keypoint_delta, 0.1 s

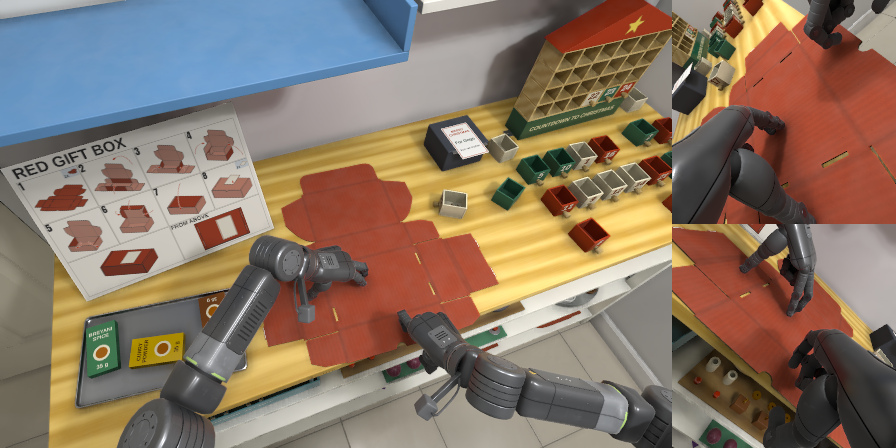R 165 780 245, -8 99 15, -46 -17 87, 31, tips 16 15 107, 16 78 107, 6 44 75, -10 41 66, -21 39 60. L 15 781 366, 1 100 7, -94 3 -34, 96, tips 15 14 123, 23 -106 124, 6 -108 125, -10 -40 66, -22 -39 60. Base. Camera 795, 1 83 56, 100 -2 0

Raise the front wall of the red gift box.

R500502502502501494498500502t500500500i499500500m500500500r500500500l500500500 L501515501498496495487504492t501490503i500500500m499509503r500500500l501501500 B500500500
